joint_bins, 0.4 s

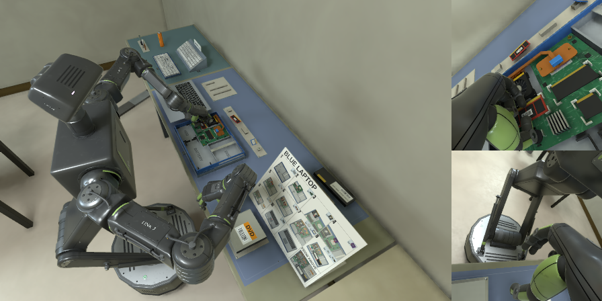R joints 98 51 -107 102 128 -90 -110, 349 -223 897, 0 0 -100, -91 41 0, 56, tips 15 11 124, 24 82 126, 6 83 125, -10 40 66, -22 39 60. L joints 96 69 -121 127 -145 59 -93, 430 283 825, 2 -1 -100, -99 -14 -2, 5, tips 17 -33 103, 18 -63 105, 7 -43 71, -10 -40 63, -21 -39 57. Torso joints 367. Base. Camera 275 -644 1737, 18 61 -77, 95 -31 -2

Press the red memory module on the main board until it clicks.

128 129 128 130 128 128 129 150 128 128 128 128 128 128 128 128 128 128 128 128 128 128 128 137 133 132 135 140 135 119 14 128 130 128 128 127 128 127 128 127 128 127 128 129 127 127 128 128 128 128
